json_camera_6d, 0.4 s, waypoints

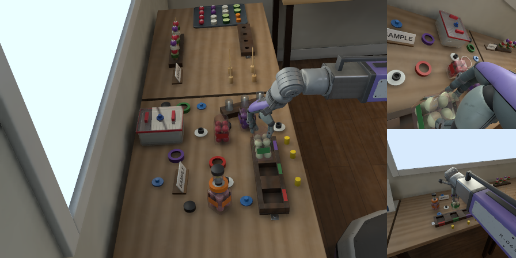R 211 6 1369, 17 81 56, -67 -33 67, 42, tips 15 16 122, 24 73 123, 7 73 123, -8 28 65, -17 31 57. Base. Camera 1071, -9 -77 -64
{"arm": {"position": [0.211, 0.006, 1.369], "rotation": [-0.727, 0.486, -0.485, -0.666, -0.326, 0.671], "gripper": 0.042, "thumb": [0.015, 0.016, 0.122], "index": [0.024, 0.073, 0.123], "middle": [0.007, 0.073, 0.123], "ring": [-0.008, 0.028, 0.065], "little": [-0.017, 0.031, 0.057]}, "base": [0.000, 0.000, 0.000]}

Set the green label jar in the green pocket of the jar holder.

{"arm": {"position": [0.227, 0.043, 1.373], "rotation": [-0.724, 0.490, -0.487, -0.666, -0.310, 0.679], "gripper": 0.027, "thumb": [0.019, 0.046, 0.113], "index": [0.023, 0.057, 0.120], "middle": [0.006, 0.056, 0.117], "ring": [-0.008, 0.028, 0.063], "little": [-0.016, 0.031, 0.058]}, "base": [0.000, 0.000, 0.000]}
